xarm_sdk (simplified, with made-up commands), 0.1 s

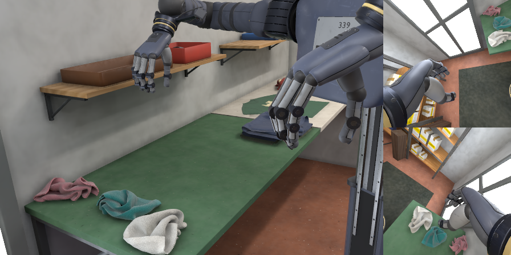R 449 -271 453, 0 0 -100, 87 50 0, 52, tips 15 13 125, 21 81 126, 4 80 125, -12 81 122, -27 83 110. L 461 287 483, 0 0 -100, -82 58 0, 52, tips 15 -13 124, 21 -80 125, 4 -80 125, -13 -81 122, -27 -83 109. Base. Camera 798 604 647, -42 -85 -32, -88 46 -5
right.set_servo_cartesian([449.5, -270.7, 453.0, -179.9, 0.0, 120.0])
right.set_gripper_position(460)
right.move_thumb(15.0, 13.3, 124.6)
right.move_index(20.8, 80.7, 125.5)
right.move_middle(4.0, 80.0, 125.4)
right.move_ring(-12.5, 81.3, 121.6)
right.move_little(-27.4, 82.9, 109.5)
left.set_servo_cartesian([461.1, 287.0, 483.0, -179.9, -0.1, -125.3])
left.set_gripper_position(457)
left.move_thumb(14.7, -13.3, 124.0)
left.move_index(21.4, -79.9, 125.0)
left.move_middle(3.8, -80.0, 125.0)
left.move_ring(-12.6, -81.0, 121.6)
left.move_little(-27.1, -83.1, 109.2)
base.move(0.0, 0.0, 0.0)

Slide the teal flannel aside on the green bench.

right.set_servo_cartesian([449.1, -270.6, 453.2, -179.9, 0.0, 120.0])
right.set_gripper_position(461)
right.move_thumb(15.1, 13.2, 124.6)
right.move_middle(4.0, 79.7, 124.9)
right.move_ring(-12.5, 81.6, 121.6)
right.move_little(-27.4, 82.8, 109.5)
left.set_servo_cartesian([460.6, 286.9, 483.1, -179.9, 0.0, -125.3])
left.set_gripper_position(459)
left.move_thumb(14.8, -13.5, 124.0)
left.move_index(21.3, -79.6, 125.0)
left.move_middle(3.9, -79.2, 125.0)
left.move_ring(-12.6, -81.1, 121.6)
left.move_little(-27.0, -83.1, 109.2)
base.move(-0.1, 0.0, -6.9)
